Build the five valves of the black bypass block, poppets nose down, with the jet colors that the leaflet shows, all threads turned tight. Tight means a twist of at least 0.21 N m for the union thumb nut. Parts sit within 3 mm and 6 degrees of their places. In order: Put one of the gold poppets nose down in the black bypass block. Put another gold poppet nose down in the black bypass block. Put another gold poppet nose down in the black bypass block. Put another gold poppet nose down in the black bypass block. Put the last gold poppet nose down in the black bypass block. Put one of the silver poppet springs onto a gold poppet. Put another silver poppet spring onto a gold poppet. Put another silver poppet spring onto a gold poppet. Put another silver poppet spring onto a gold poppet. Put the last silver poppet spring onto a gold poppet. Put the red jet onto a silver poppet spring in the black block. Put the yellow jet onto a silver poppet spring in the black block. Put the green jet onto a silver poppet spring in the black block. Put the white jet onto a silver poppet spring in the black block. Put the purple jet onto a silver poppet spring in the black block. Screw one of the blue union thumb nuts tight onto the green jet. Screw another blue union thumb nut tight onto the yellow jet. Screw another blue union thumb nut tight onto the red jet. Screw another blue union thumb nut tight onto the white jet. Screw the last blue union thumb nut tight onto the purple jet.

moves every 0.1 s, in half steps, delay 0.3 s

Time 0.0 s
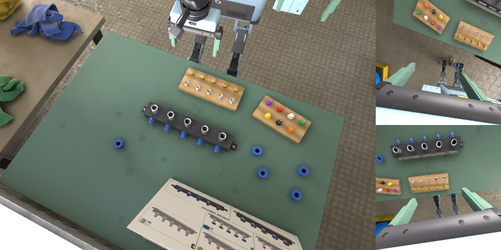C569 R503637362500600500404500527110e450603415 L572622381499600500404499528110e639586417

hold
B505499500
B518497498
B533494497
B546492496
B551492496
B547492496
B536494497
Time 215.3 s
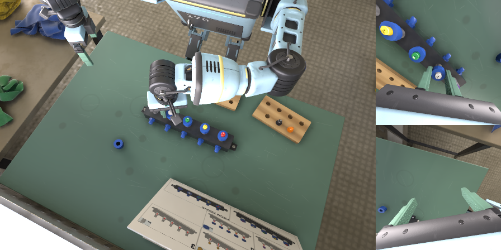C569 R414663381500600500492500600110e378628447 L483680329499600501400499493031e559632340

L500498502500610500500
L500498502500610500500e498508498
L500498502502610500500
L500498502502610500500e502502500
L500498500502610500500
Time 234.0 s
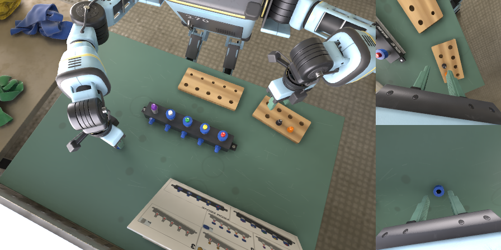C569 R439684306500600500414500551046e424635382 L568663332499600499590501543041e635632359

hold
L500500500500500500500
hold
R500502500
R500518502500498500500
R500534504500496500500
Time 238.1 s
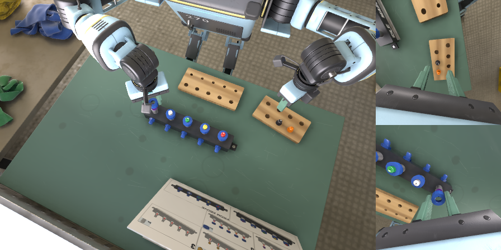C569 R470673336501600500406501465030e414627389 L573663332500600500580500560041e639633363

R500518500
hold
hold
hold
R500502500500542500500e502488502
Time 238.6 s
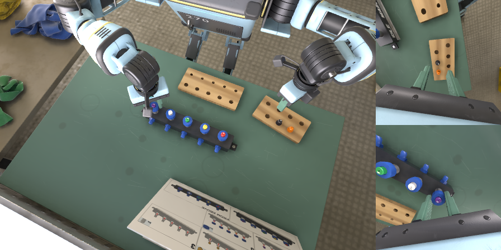C569 R469680336501600500406501465030e413630389 L573663332500600500580500560041e639633363

R500502500500586500500
R500502500500604500500
R500502500500606500500
R502502500500606500500e502484504
R502502500500604500500
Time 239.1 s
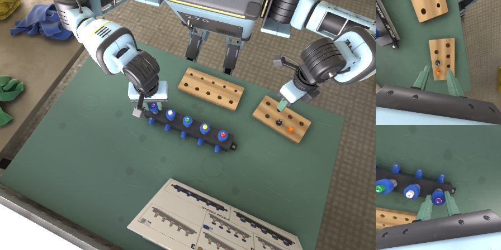C569 R469680336500600500400500505030e413629390 L573663332500600500580500560041e639633363

R502502500500606500500
R500502500500606500500
R502502500500606500500e504482504
R502500500500604500500
R502500500500604500500
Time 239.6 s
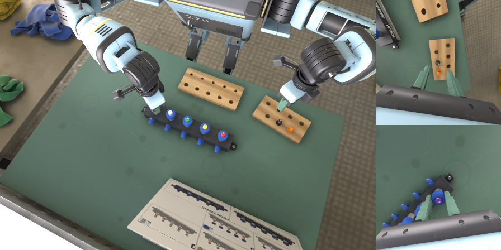C569 R469680336500600500449500586030e414625390 L573663332500600500580500560041e639633363

R502500500500606500500e506482503
R502500500500606500500
R502500500500604500500
R502500500500604498500e506478505
R502500500500606498500
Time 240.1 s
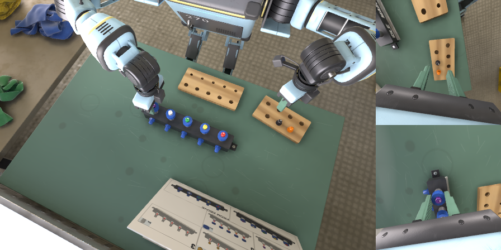C569 R469680336500600500544500590030e415621391 L573663332500600500580500560041e639633363

R502500500500606500500
R502500498500606500500
R502500498500606500500e511476507
R502500498500604500500
R502500498500606500500
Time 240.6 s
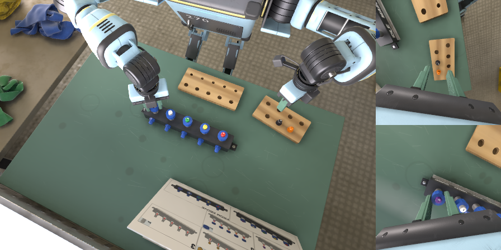C569 R469680336500600500599500513030e417616392 L573663332500600500580500560041e639633363

R502500498500606498500
R502500500500604498500e515474507
R500500498500602500500e512480505
R500500498500602500500e504494502
R502500498500604500500
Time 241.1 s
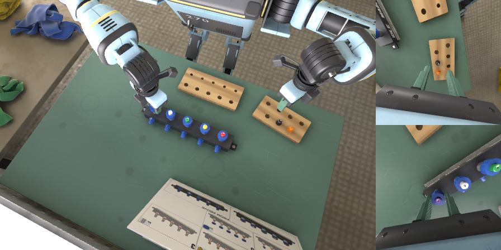C569 R469680336500600500567500425030e420610394 L573663332500600500580500560041e639633363

R502500500500606500500
R502500500500600500500
R500500500500566500500
R500500500500526500500
hold
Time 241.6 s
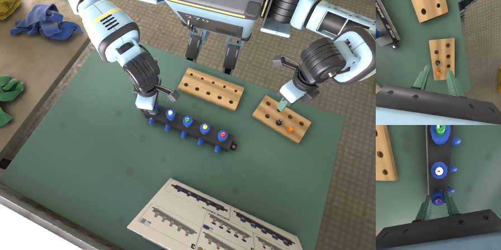C569 R469680336500600500477500403030e423606395 L573663332500600500580500560041e639633363

hold
R502500500500500500511
hold
hold
hold
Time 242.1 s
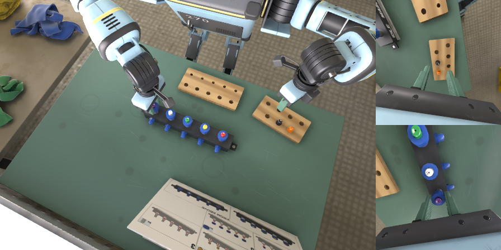C569 R469680336500600500458500409031e424604395 L573663332500600500580500560041e639633363

R498500500500480500500e488514497
R500500500500440500500e471538490
R500502500500408500500e465552487
R498502498500398500500
R498500500500396500500
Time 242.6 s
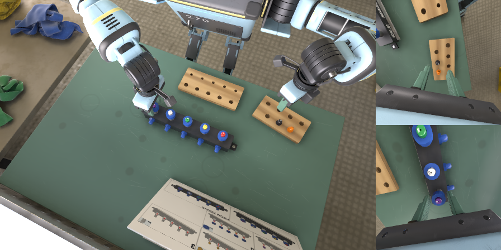C569 R470680336500600500469500405041e424605395 L573663332500600500580500560041e639633363

R500498500500394500500
R500500500500394500500
R500502500500396500500
R500502500500396500500
R500500500500396500500e494514499
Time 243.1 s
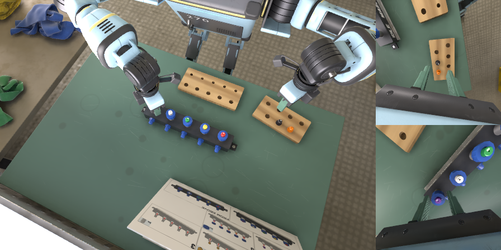C569 R470680336500600500560500420041e417615392 L573663332500600500580500560041e639633363

R500500500498396500500
R500500500500396500500 L500500500
R500500500500396500500
R500500500500394500500
R500502500500396500500e496512498
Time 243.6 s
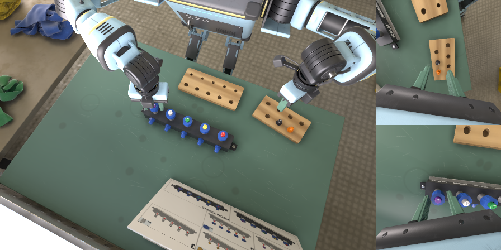C569 R470680336500600500600500496041e415620391 L573663332500600500580500560041e639633363

R500500500500394500500
R500500500500396500500
R500500500500396500500
R500500500500394500500e498510498
R500500500500394500500e500500500
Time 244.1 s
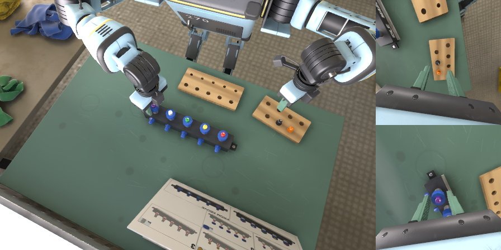C569 R470680336500600500559500581041e414625390 L573663332500600500580500560041e639633363

R500500500500396500500
R500500500500396500500
R500502500500394500500e502508496
R500500500500394500500
R500500500500414500500
